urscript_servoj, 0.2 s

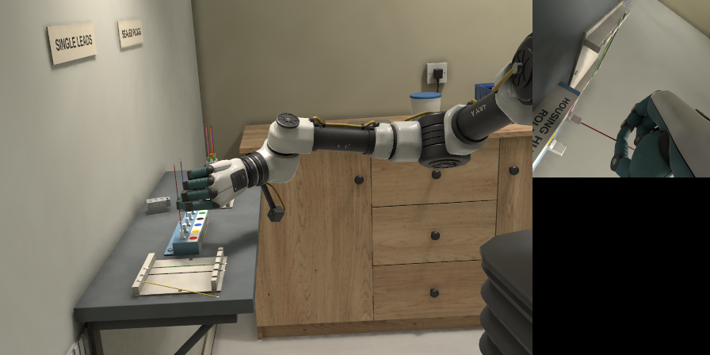R joints 12 61 95 125 -31 -146, 598 -418 948, 99 -9 -13, 10 99 3, 0, tips 17 40 106, 19 51 108, 7 44 64, -10 41 58, -22 41 52. Torso joints 276. Base. Camera 486 580 1267, -5 -96 -28, -99 8 -7
servoj([0.2137, 1.0650, 1.6569, 2.1808, -0.5401, -2.5543])
rq_move(255)
set_thumb([0.017, 0.040, 0.106])
set_index([0.019, 0.051, 0.108])
set_middle([0.007, 0.044, 0.064])
set_ring([-0.010, 0.041, 0.058])
set_little([-0.022, 0.041, 0.052])
set_torso([0.276])
set_base([0.000, 0.000, 0.0000])

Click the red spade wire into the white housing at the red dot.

servoj([0.2138, 1.0512, 1.6460, 2.1795, -0.5471, -2.5682])
set_thumb([0.018, 0.044, 0.104])
set_index([0.020, 0.048, 0.106])
set_little([-0.021, 0.040, 0.053])
set_base([0.000, 0.000, 0.0002])
